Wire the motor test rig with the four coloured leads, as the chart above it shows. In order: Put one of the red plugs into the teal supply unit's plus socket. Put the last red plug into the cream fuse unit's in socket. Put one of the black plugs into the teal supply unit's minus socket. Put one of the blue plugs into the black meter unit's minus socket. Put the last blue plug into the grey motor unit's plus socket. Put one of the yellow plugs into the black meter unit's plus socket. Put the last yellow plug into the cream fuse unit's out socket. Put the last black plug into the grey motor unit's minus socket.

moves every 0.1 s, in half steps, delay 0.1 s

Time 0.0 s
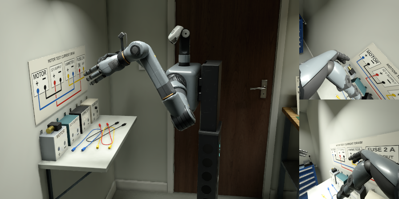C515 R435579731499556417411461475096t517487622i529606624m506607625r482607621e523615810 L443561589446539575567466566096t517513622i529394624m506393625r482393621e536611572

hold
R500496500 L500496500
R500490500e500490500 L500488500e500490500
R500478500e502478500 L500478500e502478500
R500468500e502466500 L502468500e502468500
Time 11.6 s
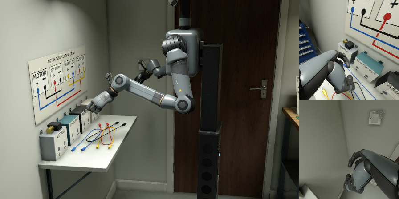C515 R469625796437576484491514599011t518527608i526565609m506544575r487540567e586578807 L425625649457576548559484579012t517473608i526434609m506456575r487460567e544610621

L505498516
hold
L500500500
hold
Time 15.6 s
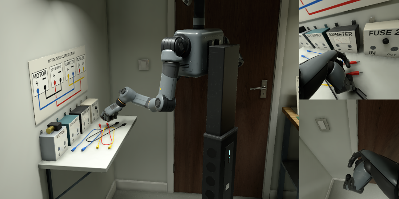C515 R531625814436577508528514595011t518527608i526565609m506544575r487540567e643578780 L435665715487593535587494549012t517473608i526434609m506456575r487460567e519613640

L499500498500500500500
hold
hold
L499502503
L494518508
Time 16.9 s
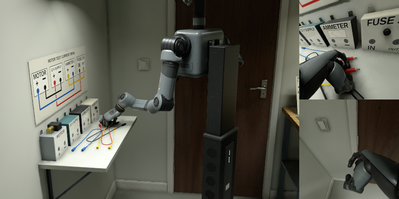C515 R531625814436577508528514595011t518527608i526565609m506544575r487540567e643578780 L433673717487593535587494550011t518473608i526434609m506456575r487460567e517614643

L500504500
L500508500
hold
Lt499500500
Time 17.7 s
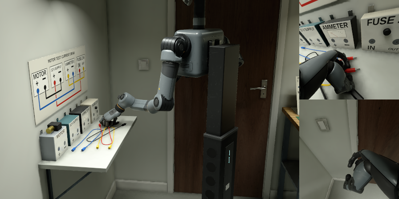C515 R531625814436577508528514595011t518527608i526565609m506544575r487540567e643579780 L433674717487592536587493549011t517473607i526434609m506456575r487460567e517614643

Lt500496500
Li500505500
Lt500499500i500502500
Lt500499500i500499500
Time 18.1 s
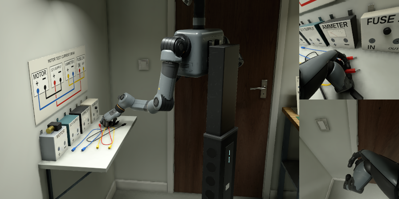C515 R531625814436577508528514595011t518527608i526565609m506544575r487540567e643579780 L433674717487593535587493550004t518468607i525440609m506456575r487460567e517614644

Lt500498500
Lt500497500
Lt500496500
Lt499496500
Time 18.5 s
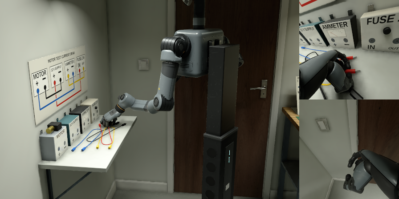C515 R531625814436577508528514595011t518527608i526565609m506544575r487540567e643579780 L433674717486593535587494550002t518466607i525439609m506456575r487460567e517614644

Lt500499499i500502499
Lt500498498i500504498m500500498r500500498
L499498498m500500497r500500497
L500488500t500498499m500500497
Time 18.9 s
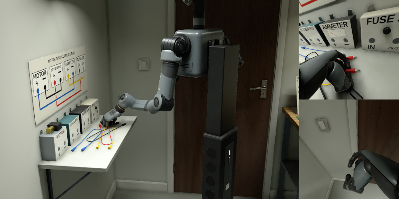C515 R531625814436577508528514595011t518527608i526565609m506544575r487540567e643579780 L433674717486593535587494550000t518464607i525439608m506456575r487460567e517614644

L500478500m500500498r500499498
L500472500i500503499m500500498
L502468499t501497499i500504499m500500498r500499498
L500466500t501496499m500500497r500500497e497500490
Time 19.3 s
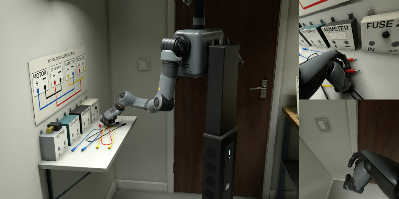C515 R531625814436577508528514595011t518527608i526565609m506544575r487540567e643579780 L433670717486593535587494550000t517464607i525441608m506456572r487459564e518614643

L499472498t501495498i500505498m500500497r500500497
Lt501494497i500506497m500500497r500500497
L500496500m500500497r500500497
Lm500500497
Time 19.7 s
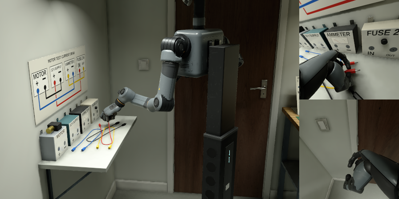C515 R531625814436577508528514595011t518527608i526565609m506544575r487540567e643579780 L433665716486593535587494550000t517464607i525441608m506456568r487459560e518614642

Lm500500497r500499498
hold
hold
L498490488501494497500m500499499r500499499
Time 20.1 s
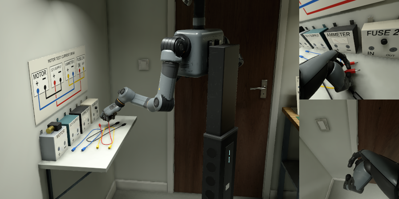C515 R531625814436577508528514595011t518527608i526565609m506544575r487540567e643579780 L433665717486593535587494550000t517464607i525441608m506456564r487458558e518614642

L496478474505484494500
L495466458506476494500e510500491
L494460447508472491500e505498482
L494462439508468491500e499496477
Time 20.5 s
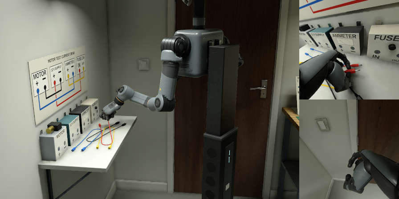C515 R531625814436577508528514595011t518527608i526565609m506544575r487540567e643579780 L432661712485592536581490558000t517464607i525441608m506455564r486457557e519614641

L493466437510466491500t501492497i499507497e503498484
L492476433509466489500t501493497
L491484432507466489500t501494497i499506497
L491492430508468491500
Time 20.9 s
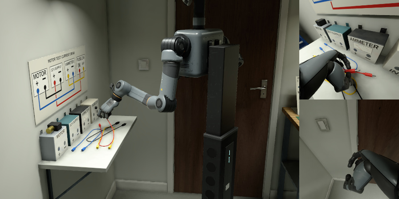C515 R531625814436577508528514595011t518527608i526565609m506544575r487540567e643579780 L430653698483591539563480575000t517464607i525441609m506455564r486457557e521613637

L490498428508468491500e506498486
L491500425509466489500e497494476
L490500426509466489500t502494498e495494476
L490502426508468491500e500498487
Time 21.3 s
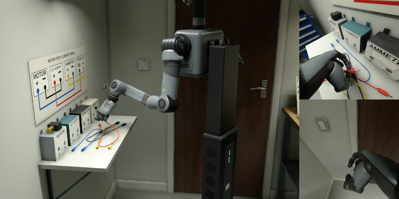C515 R531625814436577508528514595011t518527608i526565609m506544575r487540567e643579780 L428652683480589540541471586000t517464607i525441609m506455564r486457557e522613635

L490500428508468491500e503500497
L490500428510466491500e501500502
L486502429510466491500
L477512427507466489500
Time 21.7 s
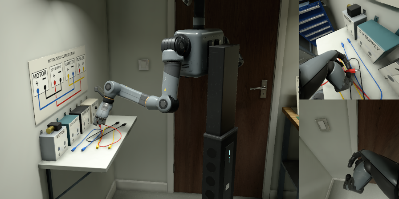C515 R531625814436577508528514595011t518527608i526565609m506544575r487540567e643579780 L426652667476588541516462591000t517464607i525441609m506455564r486457557e523613633

L465520429507468489500
L455530436508472491500
L450534448506478494500t501494497i499507496e454492502
L457530461503484495500t501492496i499508495
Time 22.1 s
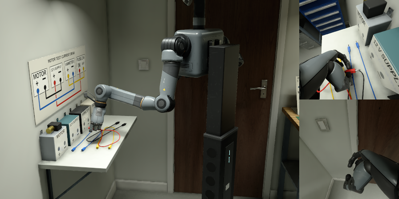C515 R531625814436577508528514595011t518527608i526565609m506544575r487540567e643579780 L419657652473587540492456590000t517464607i525441609m506455564r486457557e517612635

L466522473501488497500t502491495i499510494
L483512486t502489494i499511493
L494504495500498500500t502490495i499510494
L500500500t502495498i500506497r500500499
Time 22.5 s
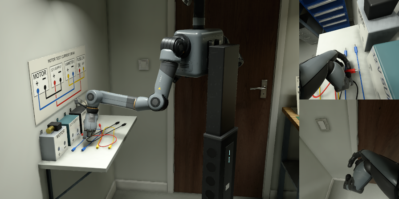C515 R530625814436577508528514595011t518527608i526565609m506544575r487540567e643579780 L412662646472587539483455588000t517464607i525441609m506455564r486457557e510611635

hold
hold
hold
hold
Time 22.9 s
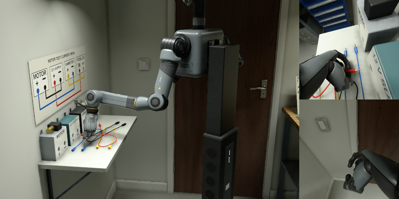C515 R531625814436577508528514595011t518527608i526565609m506544575r487540567e643579780 L412662646471587539482455588000t517464607i525441609m506455564r486457556e510611636

L486502502499500496500
L471502503499500490500
L467502502499502490500
L470502503
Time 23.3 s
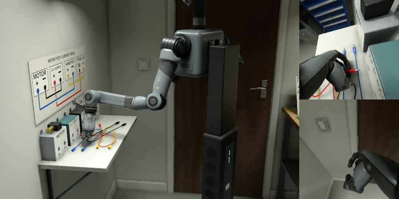C515 R531625814436577508528514595011t518527608i526565609m506544575r487540567e643579780 L409662646474589539481456588000t517464607i525441609m506455564r486457556e505610637

L478502503499500498500
L486498502
L494498500
L494498502
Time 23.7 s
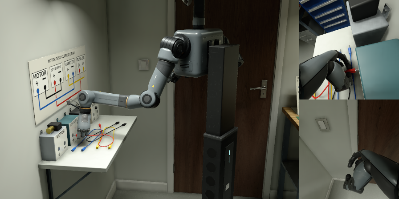C515 R530625814436577508528514595011t518527608i526565609m506544575r487540567e643579780 L404663646477589538480457588000t517464607i525441609m506455564r486457556e499608638

L492500502
L492500500
L494500500
hold
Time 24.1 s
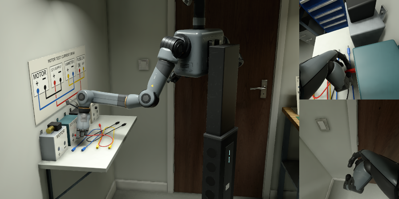C515 R531625814436577508528514595011t518527608i526565609m506544575r487540567e643579780 L402663647477589538480457588000t518464607i525441609m506455564r486457556e498607639

Lt501494497i500507496
hold
hold
Lt501495498
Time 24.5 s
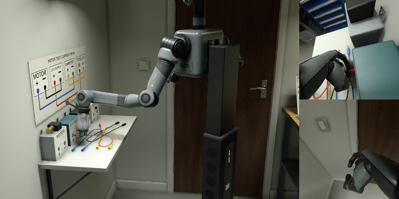C515 R531625814436577508528514595011t518527608i526565609m506544575r487540567e643579780 L402663647477589538480457588000t517464607i525441609m506455564r486457556e498607639

L498500501
L496500499
L492500500t501493497i499508496r500500501
L490500501t502492496i500509495
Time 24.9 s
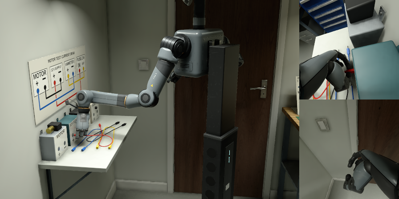C515 R531625814436577508528514595011t518527608i526565609m506544575r487540567e643579780 L402663646477589538480457588000t517464607i525441609m506455564r486457556e497607639

L488500502t502490496i499510494
L490500503t503489495i499512493
Lt504488494i499513492
Lt504487493i499514491
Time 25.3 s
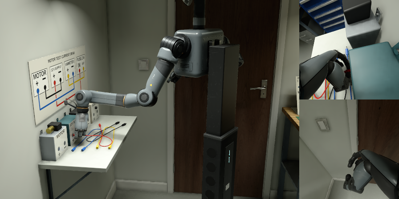C515 R531625814436577508528514595011t518527608i526565609m506544575r487540567e643579780 L400663647477589538480457588000t516463607i525441609m506455564r486457557e496606640

L496500501
hold
Lt503490495i499511493
Lt501497499i500504498
L499500503t500501500i500499500
L501500502t500502500
L503502501t500503500i500498500
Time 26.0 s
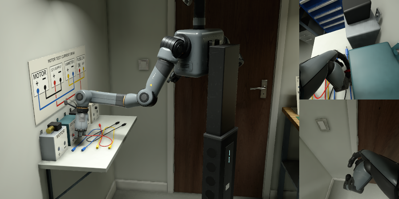C515 R531625814436577508528514595011t518527608i526565609m506544575r487540567e643579780 L400662647477589538480457588000t515463607i525441609m506455564r486457557e496606640

L511504501499498498500t500503500i500498500
L521504500501496497500t500506500i500495500m500500502r500501501
L525504499501494497500t501506500i500494500m500501505r500501505
L522502497499494498500m500500506r500502506
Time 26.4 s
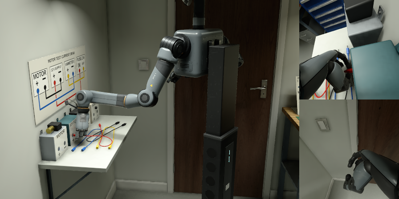C515 R531625814436577508528514595011t518527608i526565609m506544575r487540567e643579780 L402663647477589538479457588004t515467607i525437609m506455564r486457557e497607640

L512502498t501503501i500499500m500500506r500502507
L505502496t501501501i500502500m500500505r500501505
Lm500501505
Lr500500502
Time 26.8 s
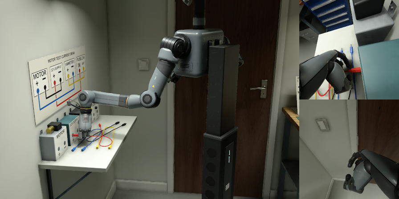C515 R531625814436577508528514595011t518527608i526565609m506544575r487540567e643579780 L405663647477590538476457587010t517472608i526434609m506455571r487460565e500608640

Lt501498500i500502500
L499500503t500496500i499505500m500500501
hold
Li500505500
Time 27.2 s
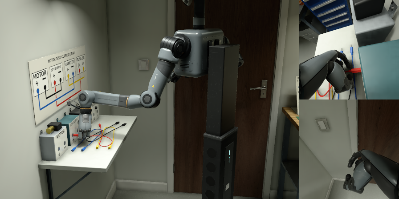C515 R531625814436577508528514595011t518527608i526565609m506544575r487540567e643579780 L405663646477590538476457587007t517470608i525437609m506456575r487460566e500608640

Lt500498500i499505500
Lt500498500i499505500
Lt500497500i500503500
L502498499t500496500i500499500
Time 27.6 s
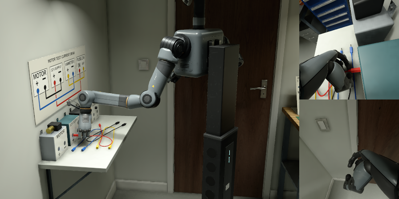C515 R531625814436577508528514595011t518527608i526565609m506544575r487540567e643579780 L405664647477590538476457587001t517467608i525443609m506456575r487460566e500608640

Lt500496500
Lt500496500
Lt500496500
Lt500495500
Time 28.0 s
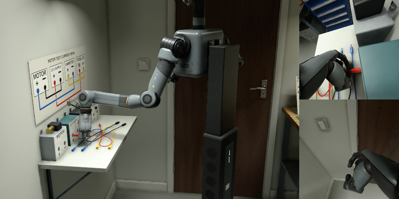C515 R531625814436577508528514595011t518527608i526565609m506544575r487540567e643579780 L405663646477590538476457587000t517463608i525442609m506456575r487460566e500608639

Lt501497498i500504498
Lt502490493i499512493m500500497r500500498
L500500500t503484489i498518489r500500497
Lt504483489i499517489m500500497
